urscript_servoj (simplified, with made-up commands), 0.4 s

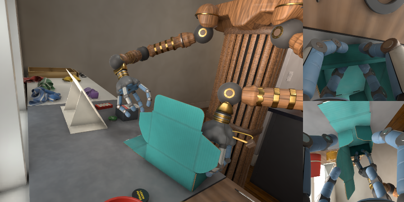R joints 55 67 -97 98 106 -64 -99, 633 -93 1028, -13 69 -71, -64 49 59, 94, tips 0 -56 179, 63 0 179, 0 57 179, -58 0 179. L joints 70 69 -115 124 44 -80 -57, 554 292 927, 23 6 -97, 48 86 17, 38, tips 0 29 178, 29 0 178, 0 -29 178, -29 0 178. Torso joints 476. Base. Camera 1061 598 1323, -57 -77 -29, -82 56 11
right: servoj([0.9575, 1.1681, -1.6961, 1.7061, 1.8556, -1.1171, -1.7328])
right: rq_move(132)
right: set_thumb([0.000, -0.056, 0.179])
right: set_index([0.063, 0.000, 0.179])
right: set_middle([0.000, 0.057, 0.179])
right: set_ring([-0.058, 0.000, 0.179])
left: servoj([1.2187, 1.1986, -2.0077, 2.1695, 0.7720, -1.3964, -0.9932])
left: rq_move(205)
left: set_thumb([0.000, 0.029, 0.178])
left: set_index([0.029, 0.000, 0.178])
left: set_middle([0.000, -0.029, 0.178])
left: set_ring([-0.029, 0.000, 0.178])
set_torso([0.476])
set_base([0.000, 0.000, 0.0000])

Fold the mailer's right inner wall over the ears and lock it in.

right: servoj([0.9848, 1.1872, -1.6492, 1.6946, 1.8816, -1.1987, -1.9851])
right: rq_move(133)
right: set_thumb([0.000, -0.057, 0.179])
right: set_index([0.057, 0.000, 0.179])
right: set_ring([-0.057, 0.000, 0.179])
left: servoj([1.1803, 1.2129, -1.9690, 2.0961, 0.9536, -1.3930, -1.1073])
left: rq_move(215)
left: set_thumb([0.000, 0.025, 0.177])
left: set_index([0.024, 0.000, 0.176])
left: set_middle([0.000, -0.023, 0.176])
left: set_ring([-0.023, 0.000, 0.176])
